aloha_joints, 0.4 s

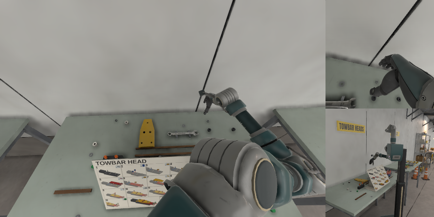R joints -48 37 56 115 -141 66 -135, 250 -587 196, 12 6 -99, 49 -87 0, 80, tips 15 -2 124, 21 91 125, 4 95 125, -12 96 122, -27 96 106. Torso joints 885. Base. Head -45 50. Camera 102 -60 752, 45 -45 -77, -71 -70 0
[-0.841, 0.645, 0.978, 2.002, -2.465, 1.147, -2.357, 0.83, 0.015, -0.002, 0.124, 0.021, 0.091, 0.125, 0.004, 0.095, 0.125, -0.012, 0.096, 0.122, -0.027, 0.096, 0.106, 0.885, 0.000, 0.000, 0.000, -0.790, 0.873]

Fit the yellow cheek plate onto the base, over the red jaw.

[-0.576, 0.905, 0.671, 2.020, -2.675, 1.491, -1.860, 0.70, 0.015, 0.009, 0.124, 0.021, 0.088, 0.125, 0.004, 0.090, 0.125, -0.012, 0.088, 0.122, -0.028, 0.090, 0.109, 0.885, 0.000, 0.000, 0.000, -0.789, 0.873]
